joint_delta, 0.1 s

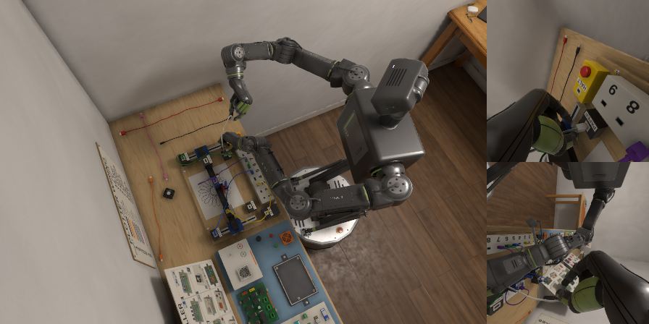R joints 74 47 -46 84 123 -85 -114, 523 -166 320, 53 55 -64, -72 70 0, 0, tips 20 36 125, 19 57 125, 7 45 63, -10 43 56, -22 42 51. L joints 75 1 -93 74 41 -47 -1, 566 -146 73, 56 16 -82, -21 98 5, 7, tips 15 -31 124, 15 -63 125, 6 -44 74, -10 -40 66, -21 -39 60. Torso joints 460. Base. Camera 627 468 1424, -9 -37 -92, -99 17 3

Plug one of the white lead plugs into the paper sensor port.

Rt501522491i502477489m500500501r500500500l500500500 L500503498499499501496501t500501500i501500500m500500500r500500500l500500501 B500500500
